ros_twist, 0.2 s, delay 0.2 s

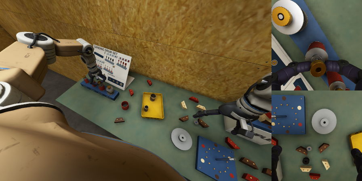R 356 -201 262, 0 0 -100, 0 100 0, 126, tips 0 -74 146, 0 74 147. L 393 534 107, 0 0 -100, -87 49 -1, 18, tips 0 20 129, 0 -15 129. Base. Head 28 51. Camera 82 36 657, 55 29 -78, 47 -88 0

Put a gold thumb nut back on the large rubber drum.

right_twist: {linear: {x: -0.002, y: -0.001, z: 0.001}, angular: {x: 0.00, y: 0.00, z: 0.00}}
right_gripper: {position: 0.126}
right_thumb: {thumb_x: 0.000, thumb_y: 0.000, thumb_z: 0.000}
right_index: {index_x: 0.000, index_y: 0.000, index_z: 0.000}
left_twist: {linear: {x: -0.001, y: -0.004, z: -0.001}, angular: {x: 0.00, y: 0.00, z: 0.00}}
left_gripper: {position: 0.002}
left_thumb: {thumb_x: 0.000, thumb_y: 0.000, thumb_z: 0.000}
left_index: {index_x: 0.000, index_y: 0.000, index_z: 0.000}
cmd_vel: {linear: {x: 0.000, y: 0.000}, angular: {z: 0.00}}
head: {pan: 0.00, tilt: 0.00}
